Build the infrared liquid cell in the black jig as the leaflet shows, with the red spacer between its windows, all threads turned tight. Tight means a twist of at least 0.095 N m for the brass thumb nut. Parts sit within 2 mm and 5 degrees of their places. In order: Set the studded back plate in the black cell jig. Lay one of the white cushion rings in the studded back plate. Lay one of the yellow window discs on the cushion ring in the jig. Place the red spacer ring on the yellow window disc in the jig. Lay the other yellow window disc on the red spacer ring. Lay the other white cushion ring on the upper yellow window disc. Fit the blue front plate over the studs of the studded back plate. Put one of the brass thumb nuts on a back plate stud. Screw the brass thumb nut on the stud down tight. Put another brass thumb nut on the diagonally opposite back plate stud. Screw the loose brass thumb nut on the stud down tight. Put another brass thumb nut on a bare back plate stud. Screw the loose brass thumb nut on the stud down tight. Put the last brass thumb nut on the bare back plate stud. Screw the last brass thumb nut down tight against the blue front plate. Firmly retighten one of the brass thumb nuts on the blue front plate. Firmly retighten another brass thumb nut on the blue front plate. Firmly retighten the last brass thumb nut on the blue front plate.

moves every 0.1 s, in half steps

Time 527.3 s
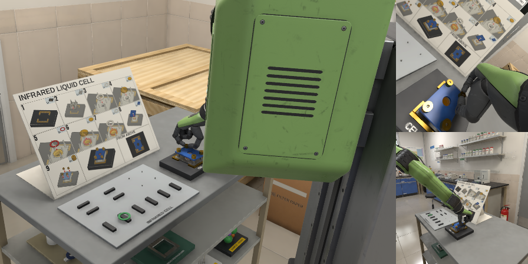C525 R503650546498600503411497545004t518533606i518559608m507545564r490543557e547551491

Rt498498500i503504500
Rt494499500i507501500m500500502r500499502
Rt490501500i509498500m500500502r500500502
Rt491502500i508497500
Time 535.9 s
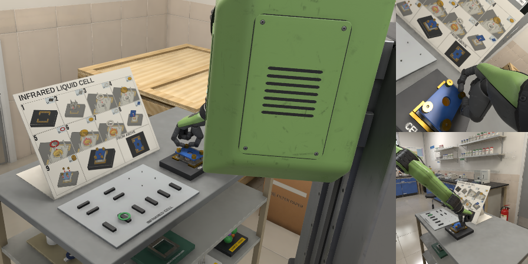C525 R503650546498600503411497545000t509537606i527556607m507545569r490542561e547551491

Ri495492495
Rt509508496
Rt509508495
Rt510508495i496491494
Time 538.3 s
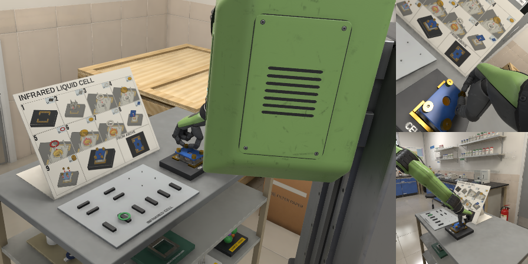C525 R503650546498600503411497545004t517533607i518560609m506543574r490540566e547551491

Rt501511494i502488493m500500497r500500497
hold
Rt501506497i501494497m500500497r500500497
Rm500500497r500500497
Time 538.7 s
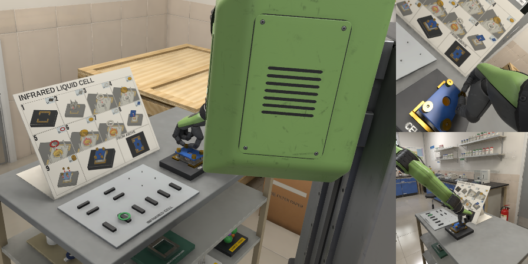C525 R503650546498600503411497545002t517534606i518559608m506543570r490540562e547551491

Ri501493496m500500497
Rt501508496i502491496m500500497r500500497
Rm500500497
Rt501509496m500500497r500501497
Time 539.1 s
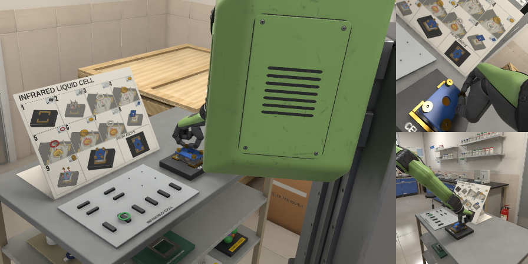C525 R503650546498600503411497545002t518534606i519558608m506543567r490540559e547551491

Ri501490495m500500497
Ri501490495m500500497r500501498
Rt501510495m500501498r500501498
hold
Rt501511495i502489494m500501499r500501499
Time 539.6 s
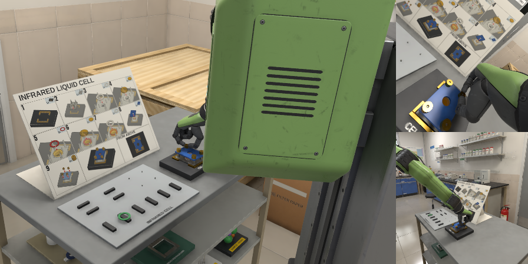C525 R503650546498600503411497545003t517534606i518558608m506545563r490542556e547551491

Rr500501499
hold
Rt502512494
Ri503488493
hold
Ri502487493
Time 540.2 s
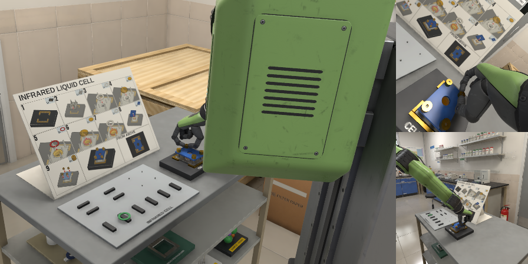C525 R503650546498600503411497545002t518534606i524558608m506545563r490543555e547551491

Rt501514492i498487491
Rt501516491i497486491
hold
Rt503515492
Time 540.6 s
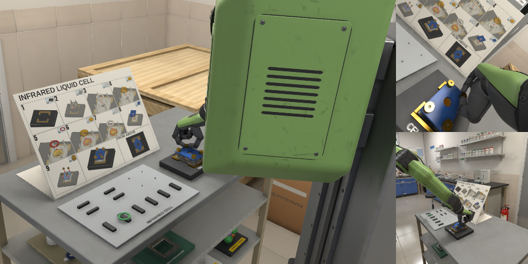C525 R503650545498600503411497545002t514534606i518558609m506545563r490543555e547551491

Rt505516491i503484489
hold
hold
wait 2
R500500502500502500500
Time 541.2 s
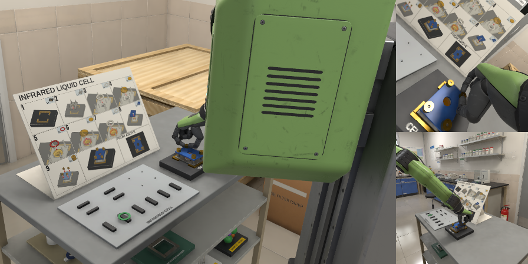C525 R503650546498600503411497545002t515534606i520558609m506545563r490543555e547551491

R499502504500506500500
hold
R501502504500504498500
hold
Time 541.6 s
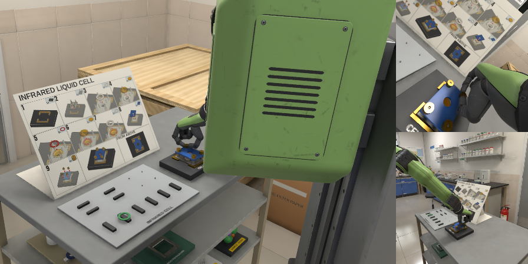C525 R503650546498600503412497547002t515534606i520558608m506545563r490543555e547551491

hold
Rt503512494i501488493
Rt501504498i500496498
Rt500499500i500501500
Rt500497500i500503500
